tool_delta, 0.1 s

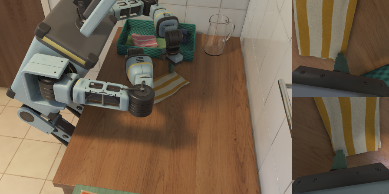R -45 999 1080, -1 100 0, 58 1 -82, 0. L 136 1000 1231, 0 100 0, -59 0 81, 0. Base. Camera 1021, 0 70 72, 100 0 0

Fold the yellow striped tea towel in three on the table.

R500519474501499500516 L499478474499500500516 B500500500
